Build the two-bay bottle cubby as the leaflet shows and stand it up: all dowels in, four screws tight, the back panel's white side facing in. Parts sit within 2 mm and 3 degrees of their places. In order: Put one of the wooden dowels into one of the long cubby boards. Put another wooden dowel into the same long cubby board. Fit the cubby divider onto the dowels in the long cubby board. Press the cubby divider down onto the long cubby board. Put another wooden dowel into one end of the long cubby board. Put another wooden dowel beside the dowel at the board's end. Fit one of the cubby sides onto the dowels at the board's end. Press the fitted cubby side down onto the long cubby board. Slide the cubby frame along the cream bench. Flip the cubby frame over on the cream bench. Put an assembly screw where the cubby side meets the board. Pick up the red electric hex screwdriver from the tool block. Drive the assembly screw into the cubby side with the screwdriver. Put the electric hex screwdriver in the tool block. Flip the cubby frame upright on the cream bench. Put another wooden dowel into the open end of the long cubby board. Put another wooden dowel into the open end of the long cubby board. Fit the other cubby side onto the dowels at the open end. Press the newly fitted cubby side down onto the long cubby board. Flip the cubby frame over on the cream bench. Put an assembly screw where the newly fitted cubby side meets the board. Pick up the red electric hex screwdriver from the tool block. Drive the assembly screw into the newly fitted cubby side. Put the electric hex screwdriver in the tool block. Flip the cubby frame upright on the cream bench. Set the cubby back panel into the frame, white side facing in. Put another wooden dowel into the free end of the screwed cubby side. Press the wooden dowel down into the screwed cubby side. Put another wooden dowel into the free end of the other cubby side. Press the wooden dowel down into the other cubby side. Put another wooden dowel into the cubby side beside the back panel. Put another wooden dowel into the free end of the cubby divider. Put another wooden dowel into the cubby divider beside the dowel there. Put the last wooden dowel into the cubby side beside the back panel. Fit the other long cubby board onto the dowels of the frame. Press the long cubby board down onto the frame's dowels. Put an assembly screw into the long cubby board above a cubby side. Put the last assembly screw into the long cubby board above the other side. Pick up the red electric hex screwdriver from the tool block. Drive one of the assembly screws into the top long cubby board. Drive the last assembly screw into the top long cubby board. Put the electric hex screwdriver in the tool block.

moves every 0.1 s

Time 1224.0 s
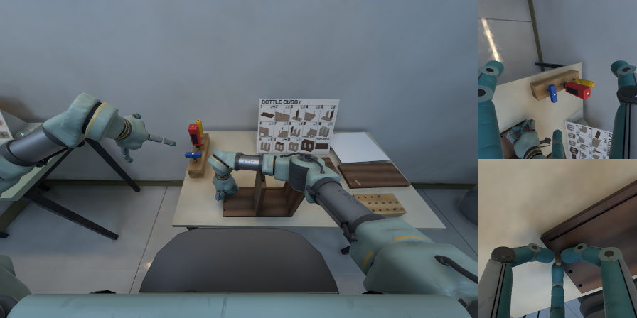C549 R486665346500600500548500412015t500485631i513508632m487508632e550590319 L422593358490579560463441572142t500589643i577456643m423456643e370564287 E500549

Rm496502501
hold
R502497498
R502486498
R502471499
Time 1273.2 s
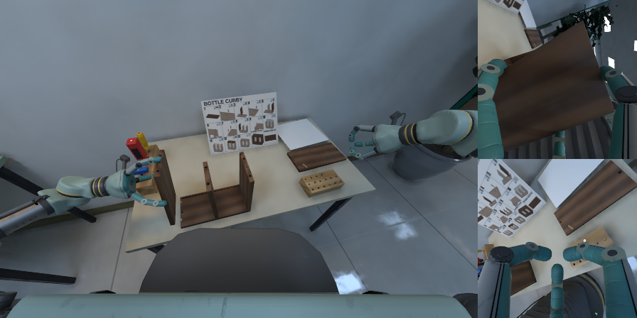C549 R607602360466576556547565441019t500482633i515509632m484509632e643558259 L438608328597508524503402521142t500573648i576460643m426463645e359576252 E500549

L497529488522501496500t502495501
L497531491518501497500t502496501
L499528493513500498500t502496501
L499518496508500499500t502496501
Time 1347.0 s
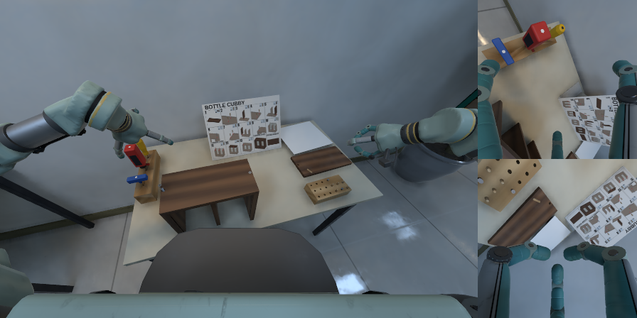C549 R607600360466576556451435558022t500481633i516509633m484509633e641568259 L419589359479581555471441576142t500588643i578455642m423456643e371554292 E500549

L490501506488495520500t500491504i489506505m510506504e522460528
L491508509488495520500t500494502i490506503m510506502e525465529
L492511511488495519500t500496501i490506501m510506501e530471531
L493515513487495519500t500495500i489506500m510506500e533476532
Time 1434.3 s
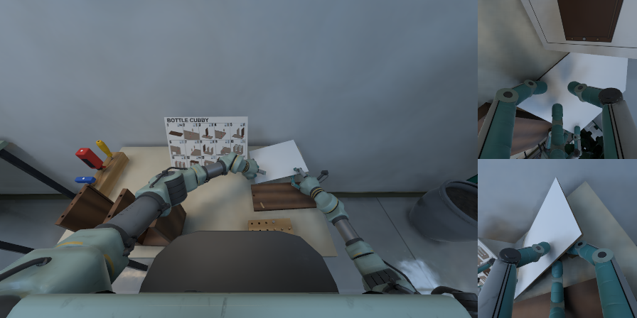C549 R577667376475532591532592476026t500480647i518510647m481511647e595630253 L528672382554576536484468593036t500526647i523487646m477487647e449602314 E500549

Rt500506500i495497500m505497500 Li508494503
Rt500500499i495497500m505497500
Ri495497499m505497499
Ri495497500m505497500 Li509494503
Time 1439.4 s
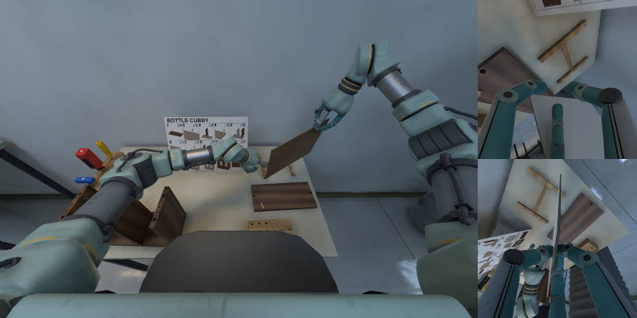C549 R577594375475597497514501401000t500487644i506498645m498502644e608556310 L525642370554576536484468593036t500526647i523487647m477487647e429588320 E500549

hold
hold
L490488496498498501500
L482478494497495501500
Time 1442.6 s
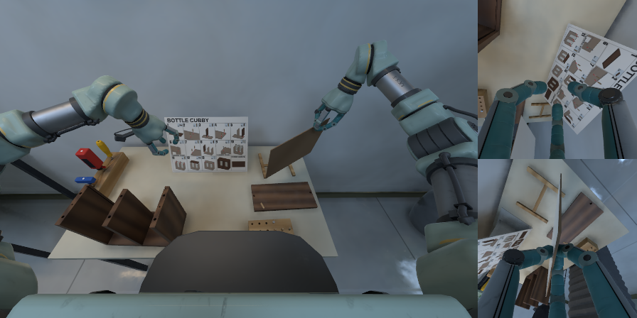C549 R577594375476597497515500401000t500487644i506498645m498502644e608556310 L434601361510594532422488561036t500526647i523487647m477487647e375551295 E500549

L461496495497485504500
Rt501531476 L466500496498486504500
Rt501531476 L477501496499489503500
Rt501531476
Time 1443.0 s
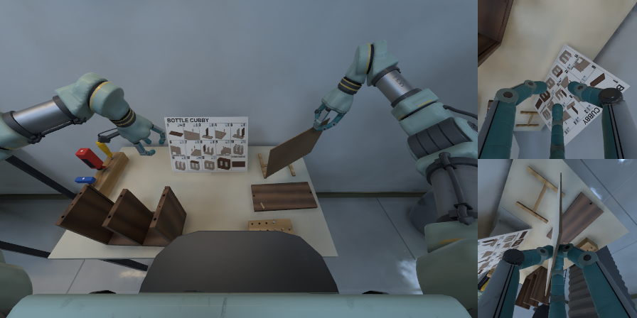C549 R577594375476597497515500401000t500487644i506498645m498502644e608556310 L422600360502595531414486549036t500526647i523487647m477487647e372550292 E500549

hold
hold
Rm531478464 L500499499
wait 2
Rt501531475e496500503 Le503508504
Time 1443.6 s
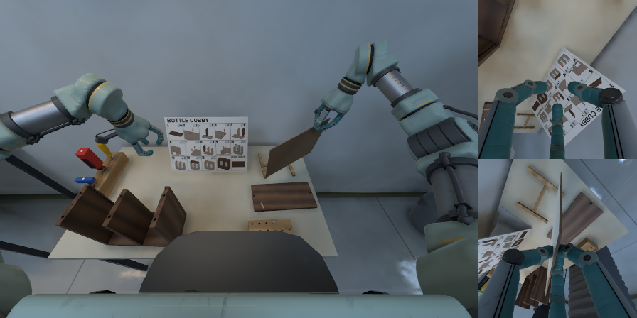C549 R577594375476597497515500401000t500487644i506498645m498502644e608556310 L421601360500595531413485547036t500526647i523487647m477487647e372550291 E500549

Rt501531475e496500503 Le504517505
Rt501531475 Le505526505
Rt501531475 Le506527506
Rt501531475 Le507529506
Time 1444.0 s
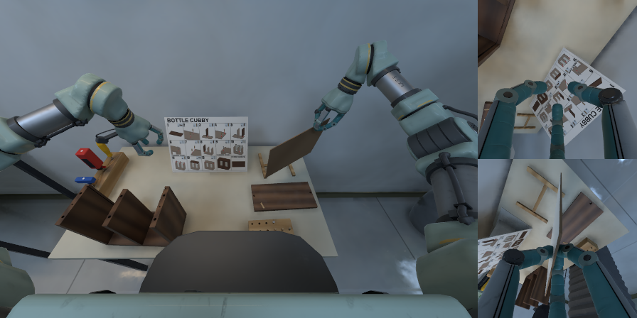C549 R577594375476597497515500401000t500487644i506498645m498502644e608556310 L421601360500595531413485547036t500526647i523487647m477487647e372556292 E500549

Rt501531475 Le508530506
Rt501531475 Le510531507
Rt501531475 L500498499500500500500e511530507
Rt501531475 Le512529507
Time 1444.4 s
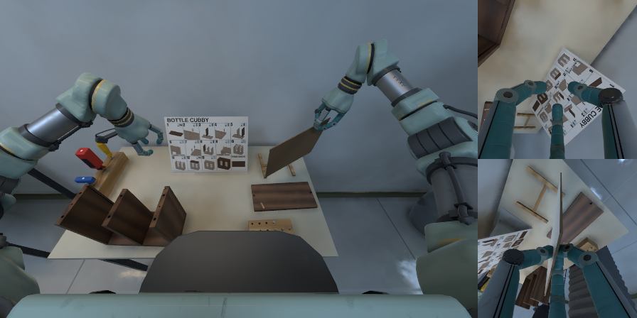C549 R577594375476597497515500401000t500487644i506498645m498502644e608556310 L421600360500595531413485547036t500526647i523487647m477487647e374565293 E500549

Rt501531475 Le513529507
Rt501531475 Le513527507
Rt501531475
Rt501531475
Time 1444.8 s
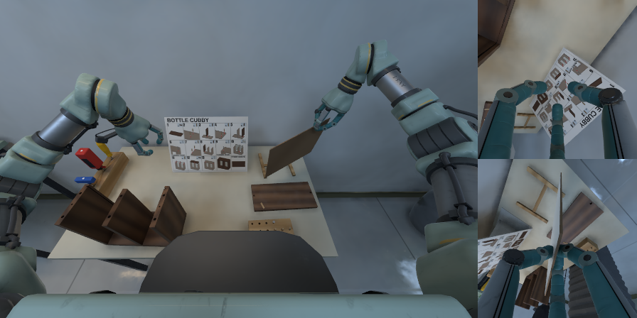C549 R577594375476597497515500401000t500487644i506498645m498502644e608556310 L421600360501595531413485547036t500526647i523487647m477487647e377573294 E500549

Rt501531475
Rt501531475m531478465
Rt501531475
Rt501532475
Rt501532475
Rt501532475 L500495499
Rt501531475 L500483498
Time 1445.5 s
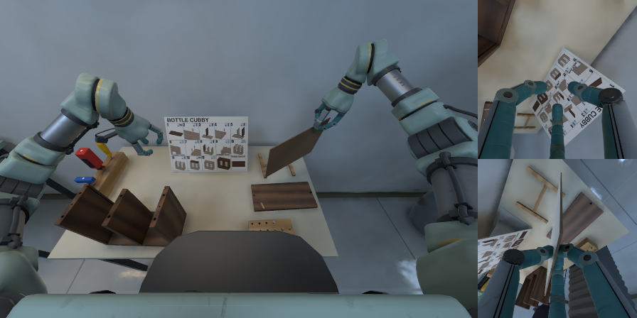C549 R577593375476597497515500401000t500488644i506498645m498502644e608556310 L421600360500595531413485547036t500526647i523487647m477487647e378573295 E500549

Rt501532475 L500467498e498471507
Rt501532475 L500449498e496451509
Rt501532475 L500435499e497438510
Rt501532475m531477465e496500503 L500427499e499432507
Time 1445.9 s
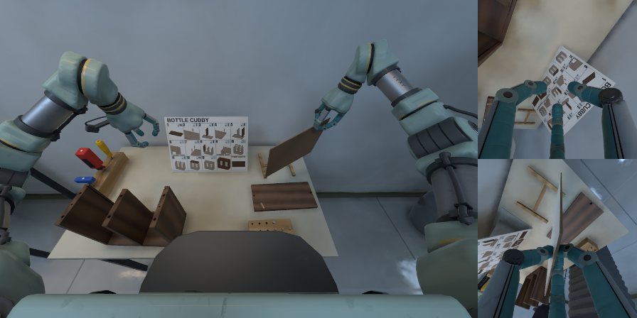C549 R577593375476597497515500401000t500488644i506498645m498502644e608556310 L421588360500595531413485547036t500526647i523487647m477487647e376561296 E500549

Rt501532475 L500426498e501432504
Rt501532475 L500434498e504440503
Rt501532475 L500448498
Rt501532475 L500467498
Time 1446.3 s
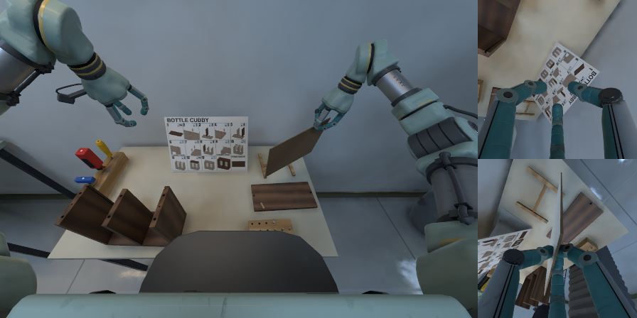C549 R577594375476597497515500401000t500488644i506498645m498502644e608556310 L421567360500595531413485547036t500526647i523487647m477487647e376542297 E500549

Rt501532475
Rt501532475
Rt501532475
Rt501532474
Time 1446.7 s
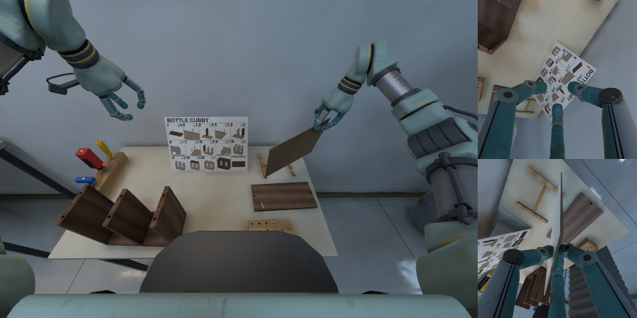C549 R577594375476597497515500401000t500488644i506498645m498502644e608556310 L421563360500595530413485547036t500526647i523487647m477487647e377539297 E500549

Rt501532474
Rt501532474
Rt501532474
Rt501532474 L501499498
Rt501532474m530477465
Rt501532474
Rt501532474
Rt501532474
Rt501532474
Rt501532474
Rt501532474
Rt501532474 B500502501
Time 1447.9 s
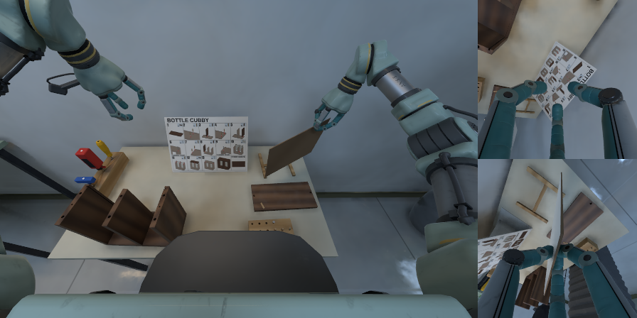C549 R577594375476597497515500401000t500488644i506498645m498502644e608556310 L421563360500595531413485547036t500526647i523487647m477487647e377539297 E500549

Rt501532474 B499509503
Rt501532474 B497518505
Rt501532474 B496527508
Rt501532475m530477466 B495535511
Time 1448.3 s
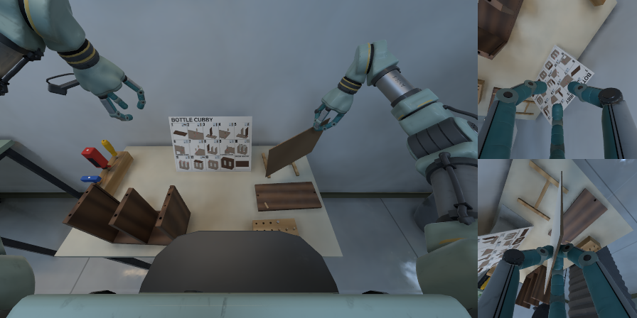C549 R576594375475597497515500401000t500488644i506498645m498502644e606556310 L420563360500595530413485547036t500526647i523487647m477487647e375539297 E500549

Rt501532475 B494544514
Rt501532474 B493551515
Rt501532474 B492556517
Rt501532474 B491561519
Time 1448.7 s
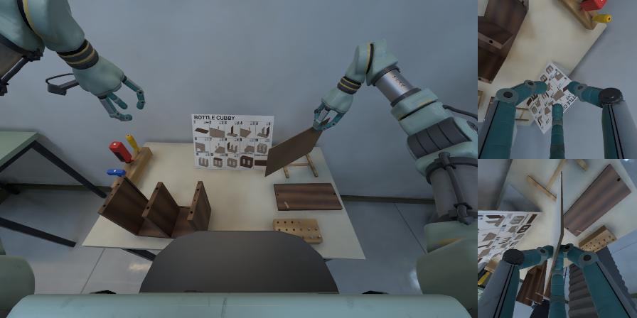C549 R577594375476597497515500401000t500488644i506498645m498502644e608556310 L421563360500595530413485547036t500526647i523487647m477487647e376539297 E500549

Rt501532474 B490565520
Rt501532474 B490567521
Rt501532474 B489568521
Rt501532474 B489569522
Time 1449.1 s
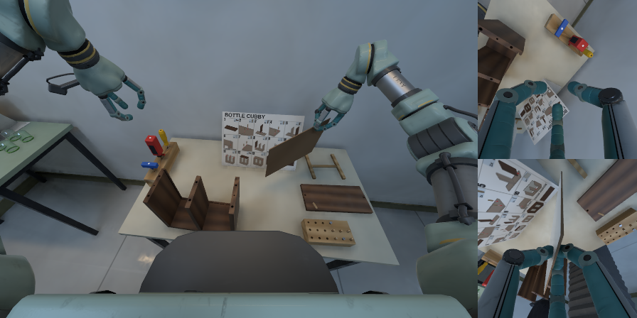C549 R577594375476597497515500401000t500488644i506498645m498502644e608556310 L421563360500595531413485547036t500526647i523487647m477487647e377539297 E500549

Rt501532474 B490568521
Rt501532474 B490565520
Rt501532474 B491561518
Rt501532474 B492556517
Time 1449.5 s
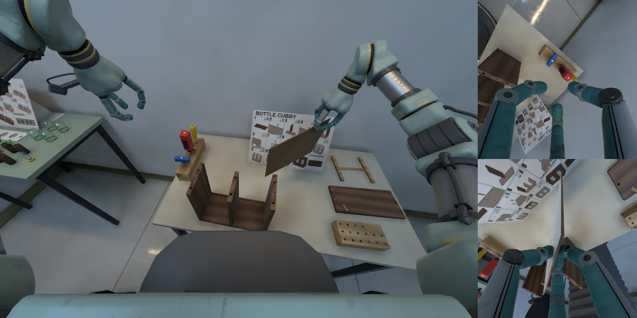C549 R577594375476597497515500401000t500488644i506498645m498502644e609556310 L421563360501595531413486547036t500526647i523487647m477487647e378539297 E500549

Rt501532474 B493550516
Rt501532474 B493543514
Rt501532474 B495535511
Rt501532474 B496526508
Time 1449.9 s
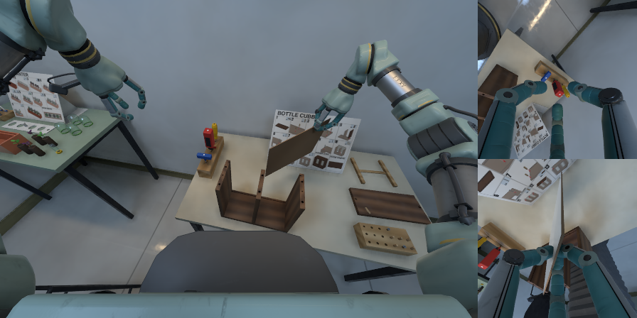C549 R578594375476597497515500401000t500488644i506498645m498502644e610556310 L422563360501595531413486547036t500526647i523487647m477487647e379539298 E500549

Rt501532474 B498517505
Rt501532474 B499508502
Rt501532474
Rt501532474
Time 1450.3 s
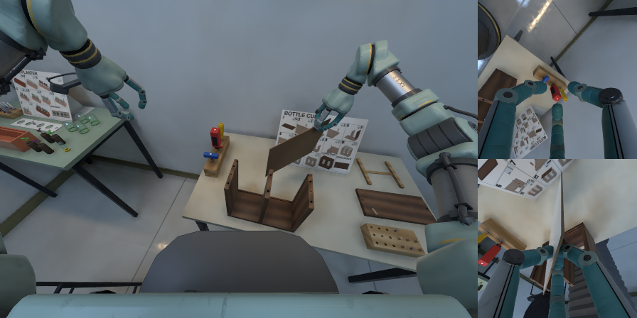C549 R578594375476597497515500401000t500488644i506498645m498502644e609556310 L422563360501595531413485547036t500526647i523487647m477487647e379539298 E500549

Rt501532474
Rt501532474
Rt501532474
Rt501532474
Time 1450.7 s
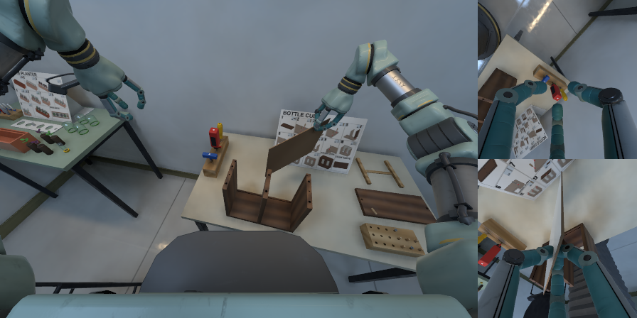C549 R577594375476597497515500401000t500488644i506498645m498502644e608556310 L421563360500595531413485547036t500526647i523487647m477487647e377539297 E500549

Rt501532474
Rt501532474
Rt501532474m530477467
Rt501532474
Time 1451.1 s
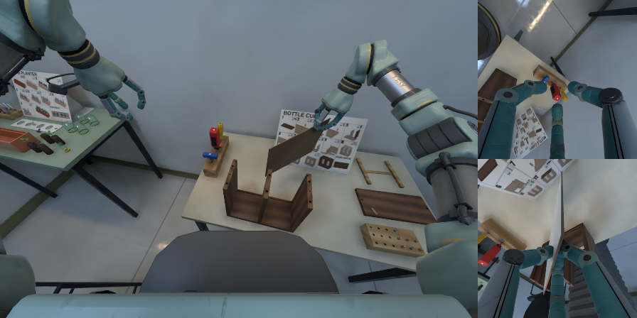C549 R577594375476597497515500401000t500488644i506498645m498502644e608556310 L421563360500595531413485547036t500526647i523487647m477487647e377539297 E500549

Rt501532474
Rt501532473m530477466
Rt501532473
R500493498t501532474
R501480498500499500500t501532474
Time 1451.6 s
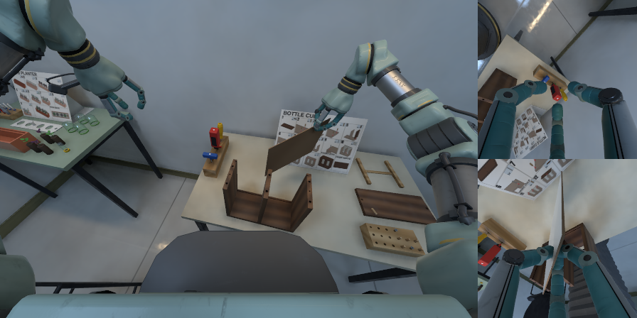C549 R577594375476597497515500401000t500488644i506498645m498502644e608556310 L421563360500595531413485547036t500526647i523487647m477487647e377539297 E500549

R503462498501498500500t501532474
R504444497501497500500t501532474
R505435496501496499500t501532474
R505436496501495499500t501532474
